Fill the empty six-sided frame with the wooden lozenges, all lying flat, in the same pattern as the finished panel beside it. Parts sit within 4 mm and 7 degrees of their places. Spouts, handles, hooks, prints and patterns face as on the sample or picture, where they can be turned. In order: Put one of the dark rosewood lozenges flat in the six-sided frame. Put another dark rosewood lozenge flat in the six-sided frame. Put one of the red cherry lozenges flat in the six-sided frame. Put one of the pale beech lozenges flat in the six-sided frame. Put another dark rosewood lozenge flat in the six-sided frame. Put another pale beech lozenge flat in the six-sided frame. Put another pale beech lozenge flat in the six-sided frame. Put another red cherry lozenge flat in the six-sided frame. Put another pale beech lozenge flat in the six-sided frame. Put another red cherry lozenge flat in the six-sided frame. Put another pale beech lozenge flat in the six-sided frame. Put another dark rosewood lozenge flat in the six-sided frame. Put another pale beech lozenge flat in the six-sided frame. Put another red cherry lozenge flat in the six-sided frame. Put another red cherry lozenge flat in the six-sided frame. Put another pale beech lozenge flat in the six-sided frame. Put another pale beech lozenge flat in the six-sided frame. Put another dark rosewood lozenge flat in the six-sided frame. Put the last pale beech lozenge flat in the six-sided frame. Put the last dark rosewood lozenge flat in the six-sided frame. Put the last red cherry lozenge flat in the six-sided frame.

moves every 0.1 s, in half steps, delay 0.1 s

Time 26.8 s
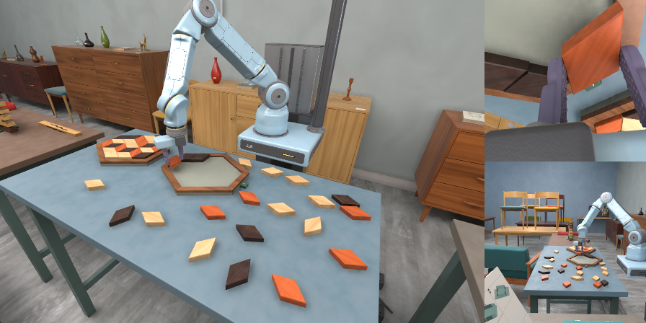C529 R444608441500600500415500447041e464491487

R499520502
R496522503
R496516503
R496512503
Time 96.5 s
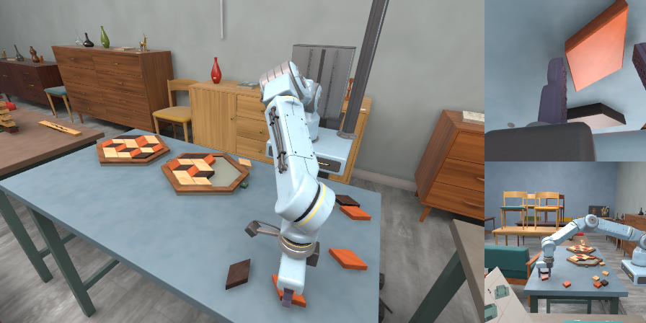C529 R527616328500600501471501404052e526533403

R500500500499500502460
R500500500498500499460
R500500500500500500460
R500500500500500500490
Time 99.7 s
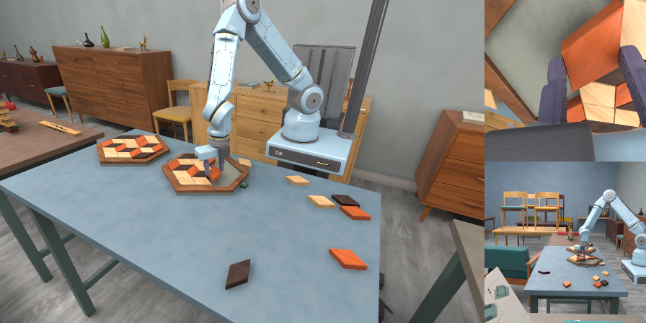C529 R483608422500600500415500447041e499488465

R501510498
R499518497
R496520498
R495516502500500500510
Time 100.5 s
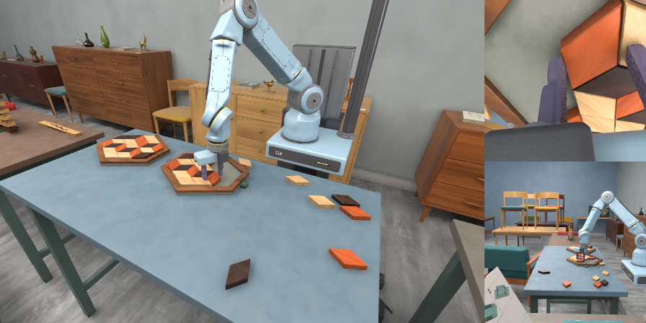C529 R482612422500600500415500447047e497491462

hold
R504490502
R510482503500500500505
R531482494
R553486481500502500500
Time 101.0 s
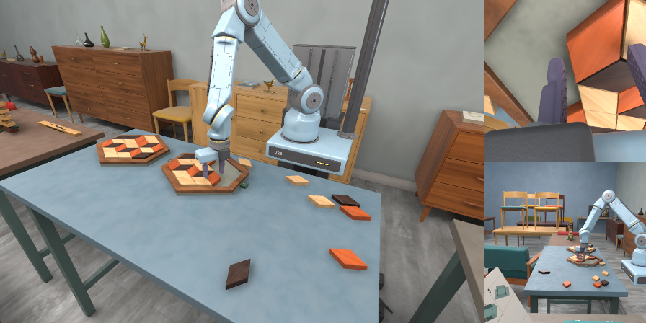C529 R483609422500600500415500447051e498490463

R577490471
R592494468500502500500
R599498465
R602500462500502500500
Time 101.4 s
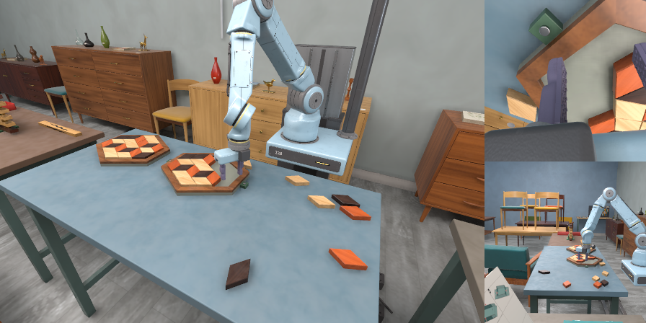C529 R501608415500600500414500448052e507485456

R602500464501504498500
R602500462
R602500464500502500500e557496454
R602500464
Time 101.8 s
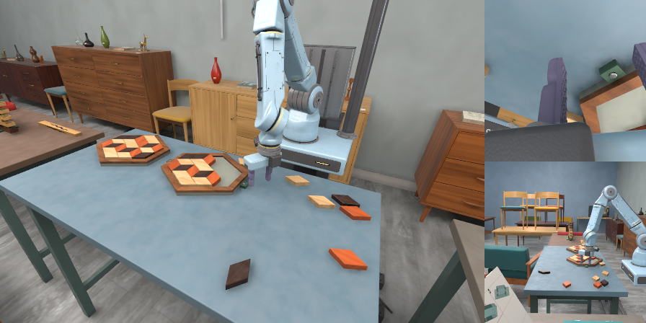C529 R524607407500600500413500450052e521483445

R602500464500502500500
R602500464
R602500462500502500500
R602500462
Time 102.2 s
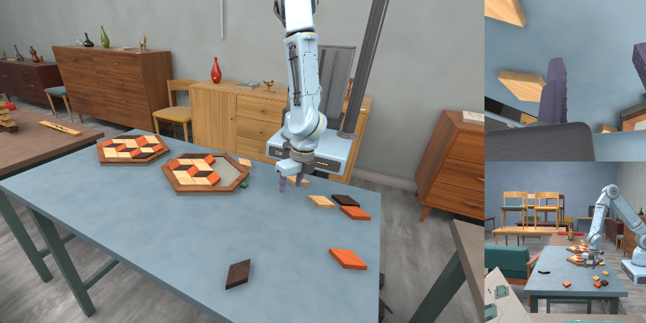C529 R547607399500600500413500451052e535482435

R602500462501502498500
R602500464
R600502463500502500500
R596506466
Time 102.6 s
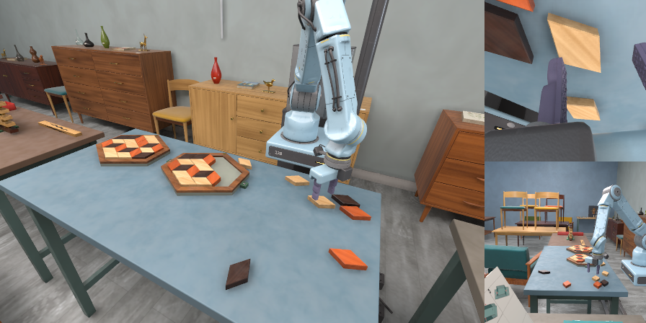C529 R569608391500600501412500453052e549484427

R585510469500502500500
R568512476
R545516484498502499500
R529514488498502499500
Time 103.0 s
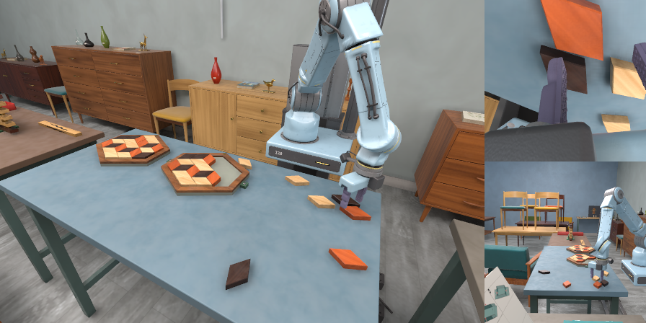C529 R586610385500600501411500454052e561489421

R512510495
hold
hold
R500498500
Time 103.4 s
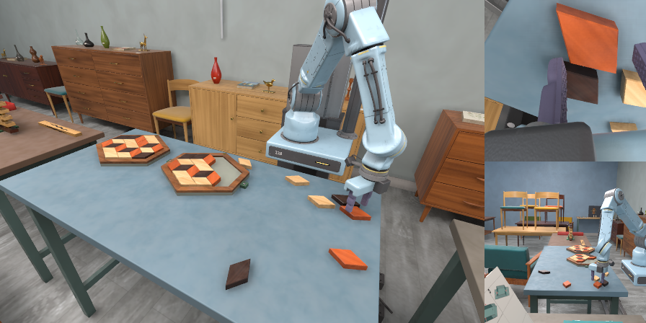C529 R589612384500600500411500455052e564491419

hold
hold
R500516500
R500528500500498500460
R501522498500498500460
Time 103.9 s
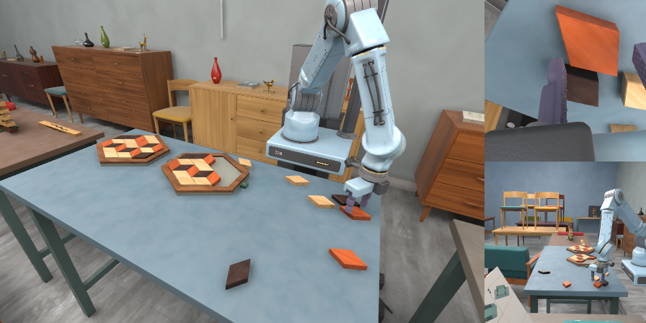C529 R589614384500600500411500455052e564491418

R500508500500500500460
R500500500500500500460
R500500500500500500490
R500500500500500500490
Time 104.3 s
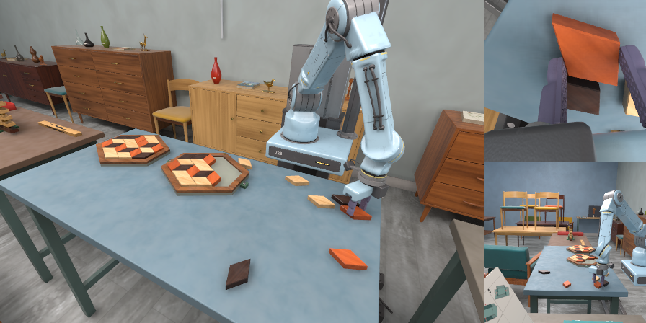C529 R589616384500600500411500454042e565493417

R500496500500500500490
R497478501500504500500
R494458503500508500500
R477456513500512500500
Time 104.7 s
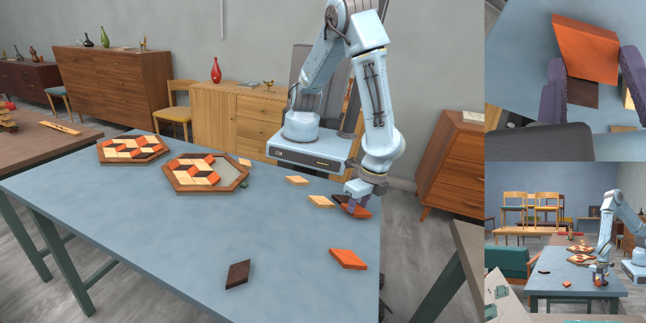C529 R588612384500600500410500456041e564492418

R455464523500518500500
R431476535501522498500
R415488543501522498500
R409496546500520500500e451482532
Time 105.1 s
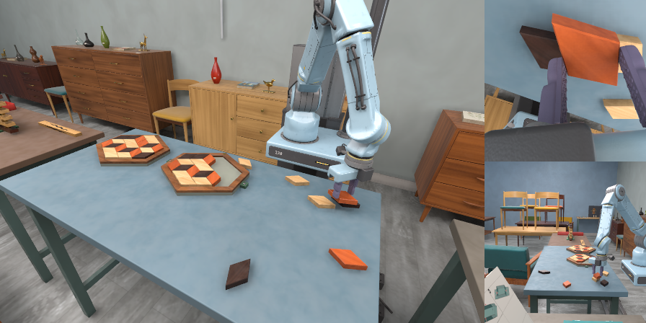C529 R577605390501600500405501469041e558484426

R409500546502520501500e449484531
R409500546502520501500e451486531
R407500545500520500500
R409500546500520500500
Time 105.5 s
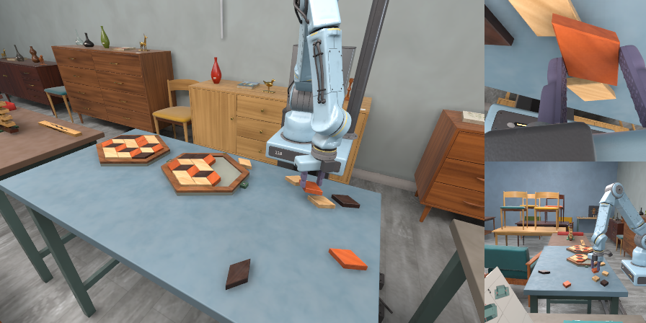C529 R556605400501600501401501484041e547480433

R408500548500522500500
R408500548499522502500
R406500547499520502500
R407500545502520501500
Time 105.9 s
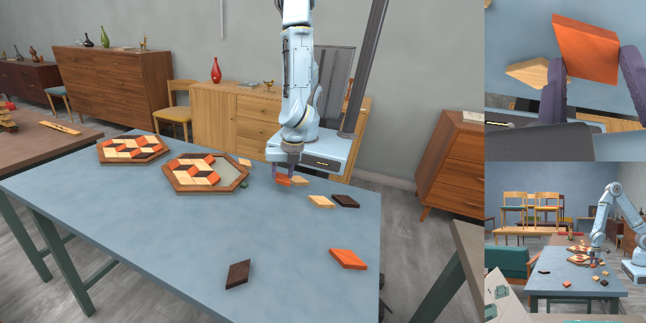C529 R536605411500600500400500501041e536478441

R407500545502520501500
R406500547500522500500
R406500547500522500500
R406500547500520500500
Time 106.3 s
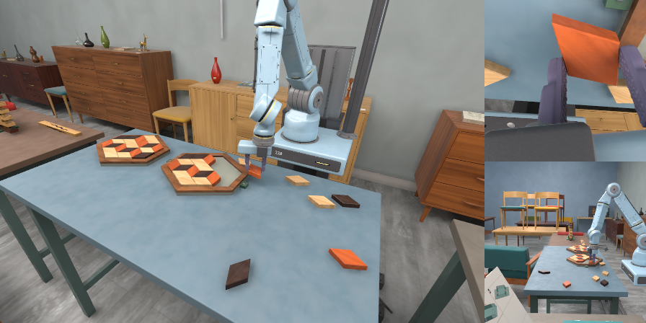C529 R515605421501600500401501517041e524478450

R409500546500520500500
R409500546500522500500
R413502543500520500500
R424506539502520501500
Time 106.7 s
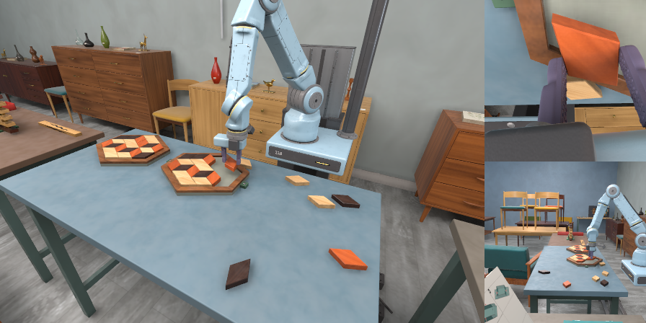C529 R495605431501600500405501532041e513479461

R439508533501520503500
R459508521499518502500
R473508512500514500500
R488504505
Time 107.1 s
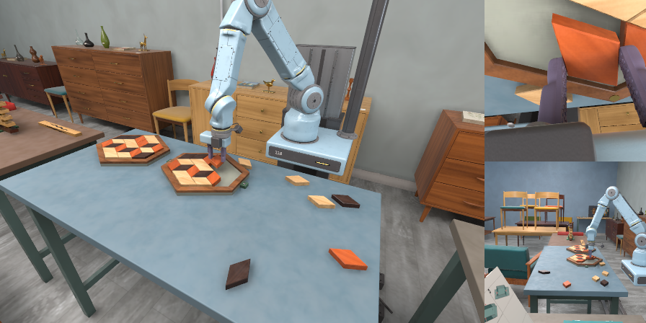C529 R483607438500600500411500546041e506482466

R497502501
hold
hold
R501508498
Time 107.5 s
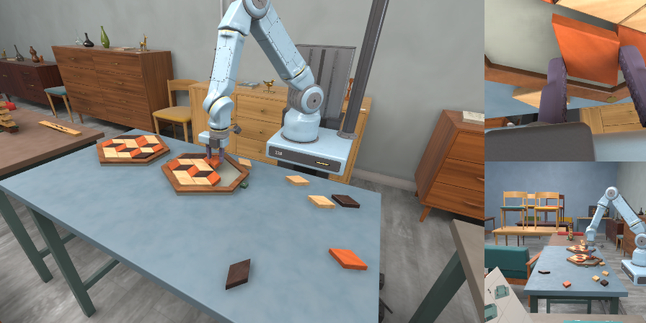C529 R482607438501600501412500547041e505483466

R501518498499502502500
R496520498
R496516500500500500510
R497510501500500500505
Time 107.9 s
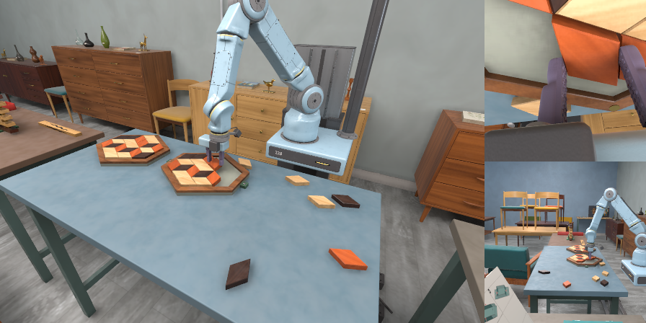C529 R481611438500600500412500547041e504485464

hold
hold
hold
hold
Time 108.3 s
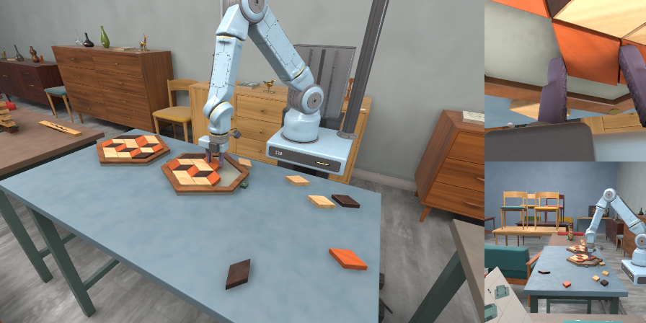C529 R481612438500600500412500548042e503486463

hold
hold
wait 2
R504492497500504500500
R510482494500510500505
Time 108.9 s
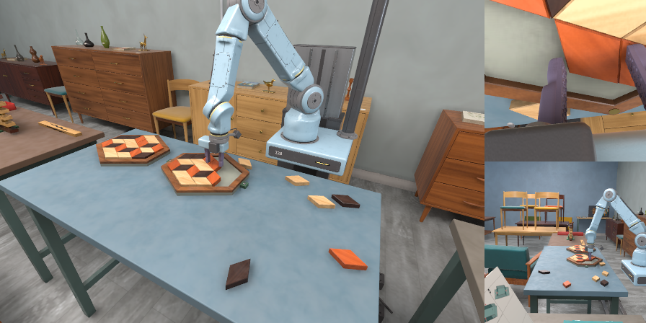C529 R481612438500600500412500548047e503486463

R529482488500520500500
R550486484500528500500
R573490478500532500500
R587494474498532499500
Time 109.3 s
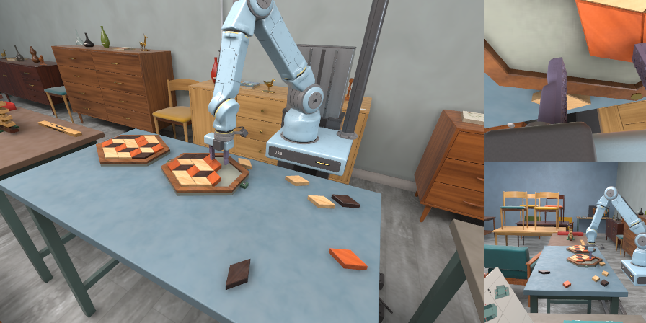C529 R488608436500600500420500560052e509482461

R595498472501532498500
R596500470501532498500
R598502471500530500500
R597500473500530500500
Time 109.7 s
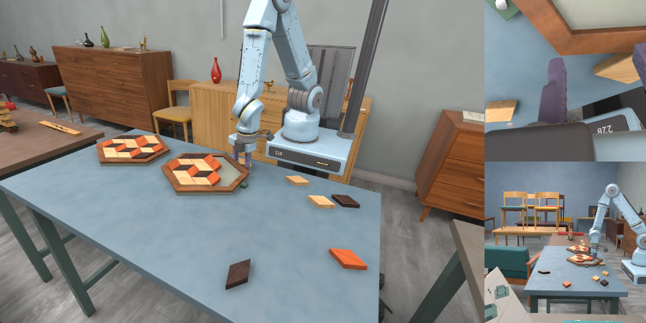C529 R508607429500600500437500578052e522478451

R596500470500532500500
R596500470500532500500
R595502472501532498500
R592506473499532497500
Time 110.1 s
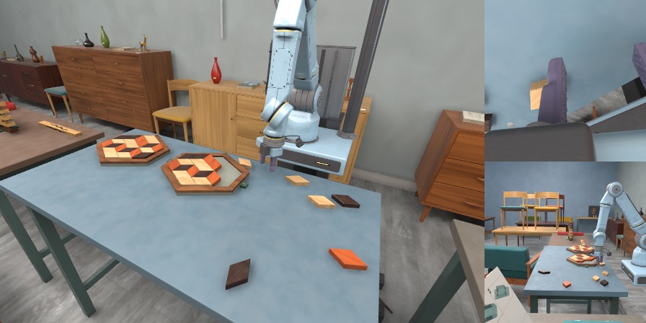C529 R529607423499600500458500591052e539477441

R579510477498530499500
R565514481500530500500
R545514488500526500500
R525514491500520500500
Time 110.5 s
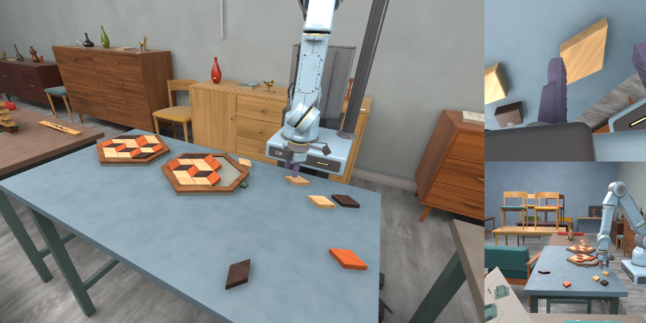C529 R547609418500600500481500598052e553478434

R511510497
R504504497
hold
hold
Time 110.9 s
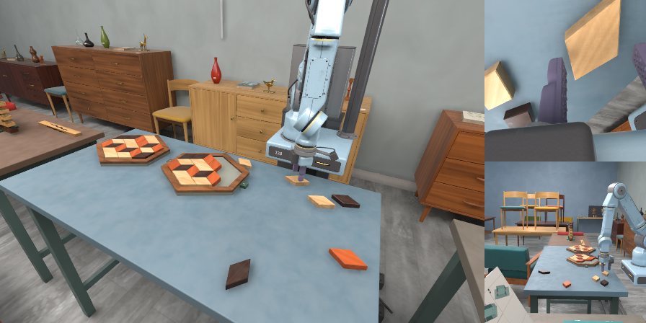C529 R550612417499600500490500599052e556480432

R500514500
R500528500501502498460
R500522500501502498460
R500506500498500499460
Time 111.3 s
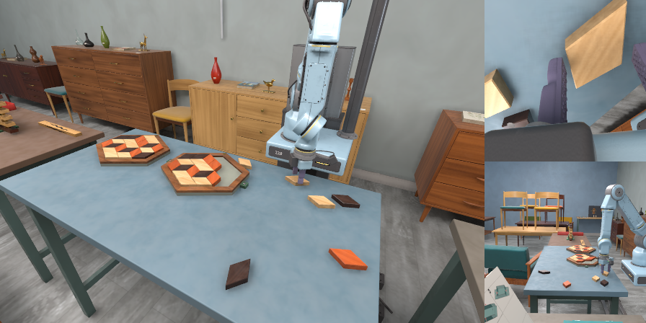C529 R550615417500600501491499600048e554482429

R499500502498498499460
R497500501500500500490
R500500500500500500490
R502496501500500500490
